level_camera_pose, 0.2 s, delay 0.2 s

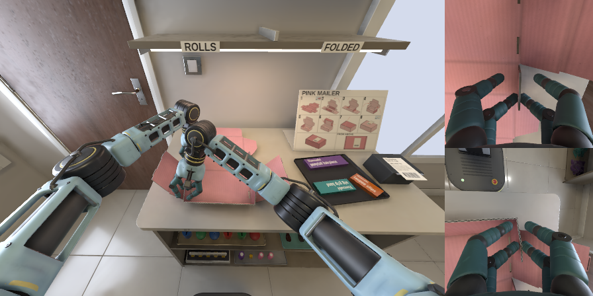R -125 438 277, -31 93 -18, -95 -31 4, 18, tips 19 -17 131, 19 17 131, -19 9 130, -19 -7 129. L -121 463 469, 0 100 1, -100 0 2, 45, tips 18 31 131, 19 -31 131, -19 -7 129, -19 7 129. Base. Head 0 41. Camera 525, 0 66 75, 100 0 0
R469610319469593482405469504018t500500500i500500500m500500500r500500500 L470616367500600501400500502045t500500500i500500500m500500500r500500500 B500500500 E500500

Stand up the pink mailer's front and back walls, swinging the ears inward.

R470600318478597489404476486033t500492500i500508500m500515500r500483501 L470617368500600500400500502046m500516492r500484492 E501500
